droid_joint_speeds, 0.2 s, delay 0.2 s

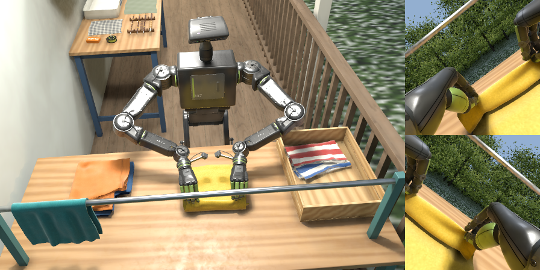R joints 72 38 -105 105 -17 -60 107, 588 -91 870, 62 12 -77, 76 13 63, 0, tips 18 34 125, 24 49 125, 4 48 126, -12 47 122, -28 49 110. L joints 76 34 -109 104 -15 -62 110, 586 74 870, 61 -13 -78, -77 13 -62, 0, tips 14 -39 124, 18 -47 124, 3 -52 127, -13 -47 122, -28 -49 110. Torso joints 391. Base. Camera 1586 -81 2119, -75 2 -66, 6 100 -3

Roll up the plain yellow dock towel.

[-0.07, 0.01, 0.00, 0.11, -0.12, -0.19, -0.02, 1.00, 0.000, 0.000, 0.000, 0.000, 0.000, 0.000, 0.000, 0.000, 0.000, 0.000, 0.000, 0.000, 0.000, 0.000, 0.000, -0.05, 0.03, 0.00, 0.11, -0.08, -0.11, -0.01, 1.00, 0.000, 0.000, 0.000, 0.000, 0.000, 0.000, 0.000, 0.000, 0.000, 0.000, 0.000, 0.000, 0.000, 0.000, 0.000, 0.000, 0.000, 0.000, 0.00]
